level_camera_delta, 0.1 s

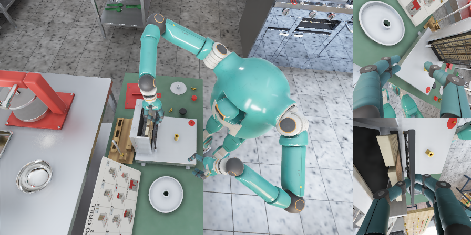R -59 889 469, 13 96 -23, 99 -14 -3, 2, tips 0 -9 145, 12 9 146, -12 9 146. L 133 952 253, -60 77 21, -46 -55 70, 50, tips 0 34 146, 12 -33 147, -12 -33 147. Base. Camera 1174, 5 88 48, 100 -5 0

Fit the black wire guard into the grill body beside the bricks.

R502514500500500500498t500527483i500480490m500476487 L500500500500500500501t500500500i500499500m500499500 B500500500
